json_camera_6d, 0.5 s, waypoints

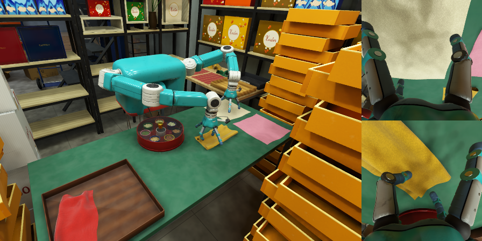R 147 85 1039, -4 86 51, -81 28 -52, 56, tips 0 -34 123, 96 0 109, 0 35 123, -96 0 109. L 327 -97 1326, -4 85 53, 99 12 -12, 126, tips 0 73 123, 97 0 108, 0 -72 123, -96 0 108. Base. Camera 648, 4 -85 -52
{"right": {"position": [0.147, 0.085, 1.039], "rotation": [0.590, 0.432, -0.682, -0.807, 0.278, -0.521], "gripper": 0.056, "thumb": [0.000, -0.034, 0.123], "index": [0.096, 0.000, 0.109], "middle": [0.000, 0.035, 0.123], "ring": [-0.096, 0.000, 0.109]}, "left": {"position": [0.327, -0.097, 1.326], "rotation": [0.162, -0.516, 0.841, 0.986, 0.121, -0.116], "gripper": 0.126, "thumb": [0.000, 0.073, 0.123], "index": [0.097, 0.000, 0.108], "middle": [0.000, -0.072, 0.123], "ring": [-0.096, 0.000, 0.108]}, "base": [0.000, 0.000, 0.000]}

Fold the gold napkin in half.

{"right": {"position": [0.148, 0.107, 1.053], "rotation": [0.590, 0.432, -0.683, -0.807, 0.278, -0.521], "gripper": 0.056, "thumb": [0.000, -0.035, 0.123], "index": [0.096, 0.000, 0.108], "middle": [0.000, 0.035, 0.123], "ring": [-0.096, 0.000, 0.109]}, "left": {"position": [0.328, -0.097, 1.326], "rotation": [0.162, -0.517, 0.841, 0.986, 0.120, -0.116], "gripper": 0.126, "thumb": [0.000, 0.073, 0.123], "index": [0.096, 0.000, 0.108], "middle": [0.000, -0.072, 0.123], "ring": [-0.097, 0.000, 0.109]}, "base": [0.000, 0.000, 0.000]}
